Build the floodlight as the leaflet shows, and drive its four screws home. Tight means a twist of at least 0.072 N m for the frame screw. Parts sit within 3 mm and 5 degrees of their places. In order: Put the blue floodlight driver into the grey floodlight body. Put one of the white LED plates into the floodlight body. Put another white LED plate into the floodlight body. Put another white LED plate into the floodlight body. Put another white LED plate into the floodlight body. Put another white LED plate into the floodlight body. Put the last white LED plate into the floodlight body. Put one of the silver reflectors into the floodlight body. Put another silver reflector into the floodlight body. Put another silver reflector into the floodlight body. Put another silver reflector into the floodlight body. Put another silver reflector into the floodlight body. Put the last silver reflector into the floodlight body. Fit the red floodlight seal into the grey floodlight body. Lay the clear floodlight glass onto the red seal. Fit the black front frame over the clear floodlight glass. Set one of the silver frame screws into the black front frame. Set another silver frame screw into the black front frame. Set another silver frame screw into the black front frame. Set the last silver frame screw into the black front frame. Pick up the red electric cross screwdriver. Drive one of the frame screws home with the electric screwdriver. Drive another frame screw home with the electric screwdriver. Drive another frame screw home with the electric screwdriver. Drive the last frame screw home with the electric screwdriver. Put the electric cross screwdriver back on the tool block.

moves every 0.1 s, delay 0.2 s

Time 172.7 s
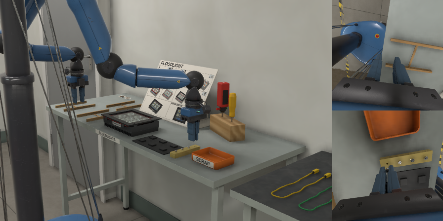C515 R524627626501600500424500435008e445557624 L391618733500600501577500563028e325542690

R472494542
R472494542501501500500
R472495542
R472495542
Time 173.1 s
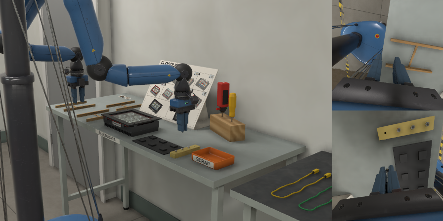C515 R512624644501600499423500436008e434559626 L391618733500600501577500563028e325542690

R472495542
R472495542
R473494543
R472494543
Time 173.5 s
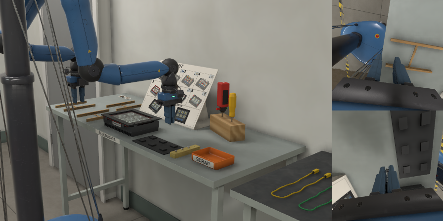C515 R500621662501600500423501436008e427560628 L391618733500600501577500563028e325542690

R473494541
R476496536
R484500526
R491504516
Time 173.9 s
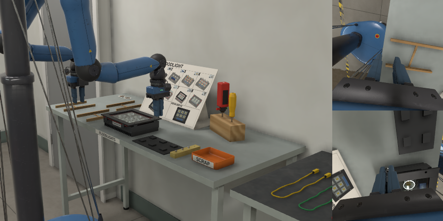C515 R488619680501600499423500436008e426560630 L391618733500600501577500563028e325542690

R496505507
R499504502
hold
hold
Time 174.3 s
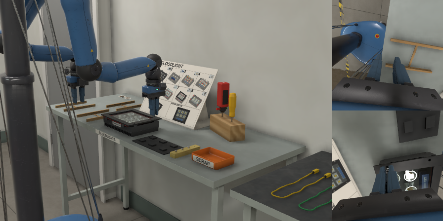C515 R485621684501600500423500436008e426560631 L391618733500600501577500563028e325542690

hold
R500503500
R500505499500501501500
R500505499
R500503500
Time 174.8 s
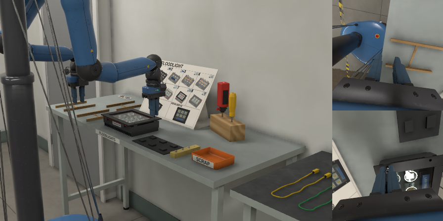C515 R485622684500600500423500436008e426560631 L391618733500600501577500563028e325542690

R500502500
R500502500
hold
hold
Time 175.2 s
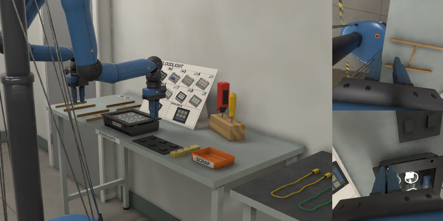C515 R485623684500600500423500437008e426560631 L391618733500600501577500563028e325542690

hold
R500501500
hold
R500502500
R500503500500500500510
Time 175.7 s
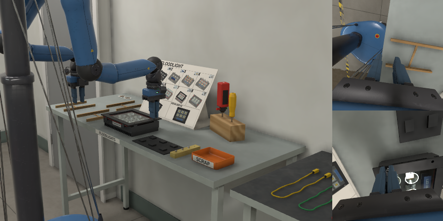C515 R485624684500600500422500437008e426560631 L391618733500600501577500563028e325542690

R500502500500500500508
hold
hold
hold
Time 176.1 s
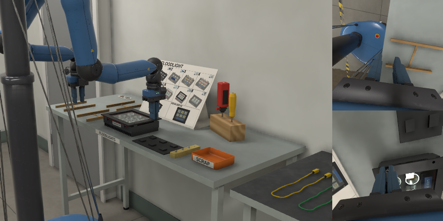C515 R485624684500600500422500437009e426560631 L391618733500600501577500563028e325542690

hold
hold
hold
R500496500
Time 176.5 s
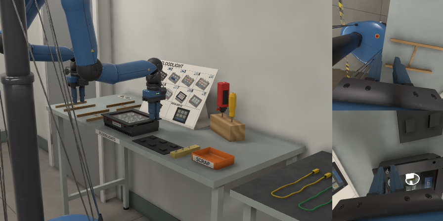C515 R485625684500600500422500437016e426560631 L391618733500600501577500563028e325542690

R500492498
R504489491
R510490482500500500505
R517496468
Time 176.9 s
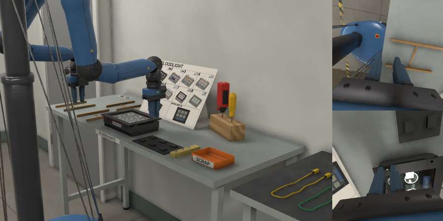C515 R487621681500600500423500437016e426560630 L391618733500600501577500563028e325542690

R523502456
R525504452
R525505451
R525505451499499499500
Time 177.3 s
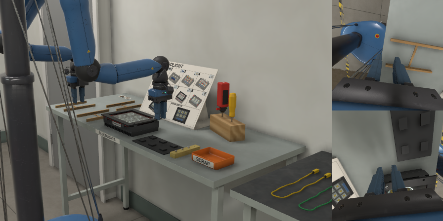C515 R495621665499600501422500437021e425560627 L391618733500600501577500563028e325542690

R525505451
R526504452
R526504452
R526505451
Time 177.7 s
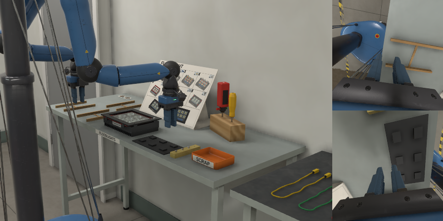C515 R507624644500600501423500436021e429560625 L391618733500600501577500563028e325542690

R525505452
R522504458
R518503466
R512505479
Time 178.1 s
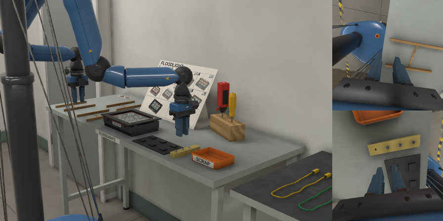C515 R517626623500600501423500436021e438559623 L391618733500600501577500563028e325542690

R506507490
hold
hold
R500500500500499500500
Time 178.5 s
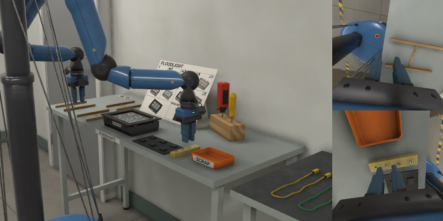C515 R520628617500600500423500436021e441558621 L391618733500600501577500563028e325542690

hold
hold
R501508500
R501515500
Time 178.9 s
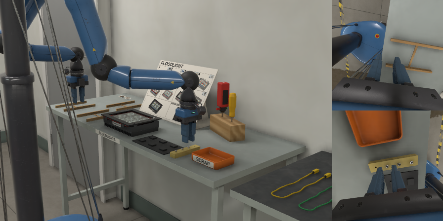C515 R520628617500600500424500435021e441558621 L391618733500600501577500563028e325542690

R500514501
R500509501
R500504500
hold
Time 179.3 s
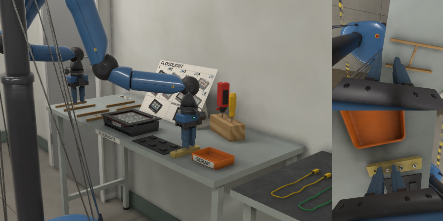C515 R521634617500600500424500436021e443557621 L391618733500600501577500563028e325542690

R500500500
R500500500500500500479
hold
hold
hold
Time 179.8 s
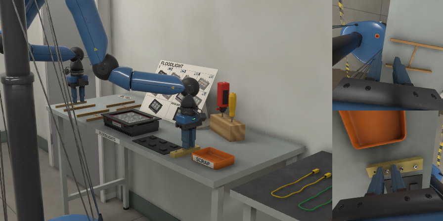C515 R521634617500600500424500436018e443557621 L391618733500600501577500563028e325542690

hold
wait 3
R500497500
R500495500
R500492500
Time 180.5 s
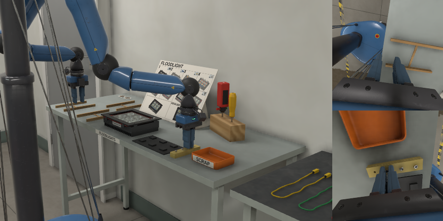C515 R521634617500600500424500436008e443557621 L391618733500600501577500563028e325542690

R498489501
R493485507
R485483514
R474487523
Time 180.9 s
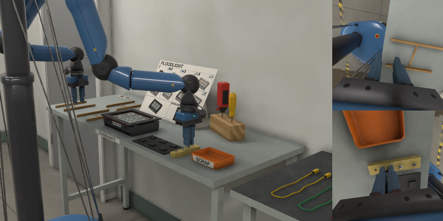C515 R520630618500600500424500436008e440558622 L391618733500600501577500563028e325542690

R465492530500501500500
R462494534
R461494534
R462495534
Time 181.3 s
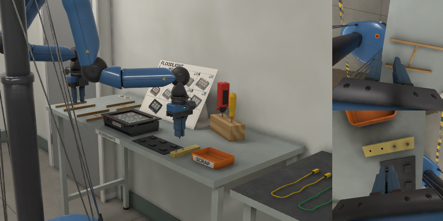C515 R506624631501600499423500436008e426561623 L391618733500600501577500563028e325542690

R462495534
R462495534
R462495534
R462495534
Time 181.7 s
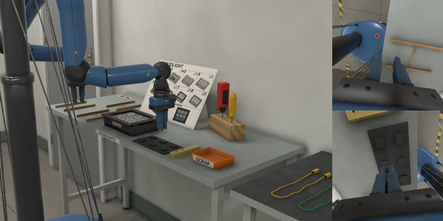C515 R491622644501600499423500436008e412561621 L391618733500600501577500563028e325542690

R462495534501501501500
R464495533
R467496530
R476500522
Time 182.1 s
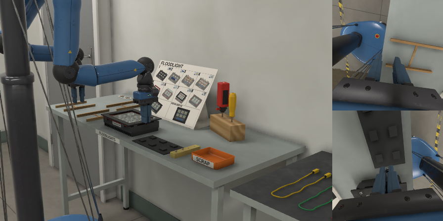C515 R474620659501600499423500437008e406560615 L391618733500600501577500563028e325542690

R486504513
R494505506
R498504502
hold
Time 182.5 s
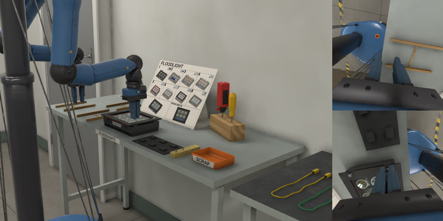C515 R465620667500600500422500437008e406560612 L391618733500600501577500563028e325542690

hold
R500500500
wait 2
R501503500
R501506500
